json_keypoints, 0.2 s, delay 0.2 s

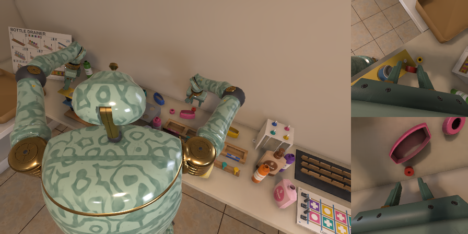R 615 -351 61, 23 -13 -96, 49 87 0, 43. L 603 373 192, -13 45 -88, 96 27 0, 40. Base. Camera -258 -113 902, 67 -9 -74, -5 -100 8
{"right": {"points": [587.5, -335.4, 177.1, 599.5, -378.3, 61.3, 630.4, -323.4, 61.3]}, "left": {"points": [618.2, 318.3, 298.0, 631.8, 380.6, 192.0, 574.2, 364.6, 192.1]}, "base": [0.0, 0.0, 0.000]}

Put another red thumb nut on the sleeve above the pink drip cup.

{"right": {"points": [586.2, -331.7, 155.6, 597.9, -374.7, 39.8, 629.1, -320.0, 39.7]}, "left": {"points": [618.1, 318.2, 298.1, 631.8, 380.5, 192.2, 574.2, 364.5, 192.2]}, "base": [0.0, -0.1, 0.000]}
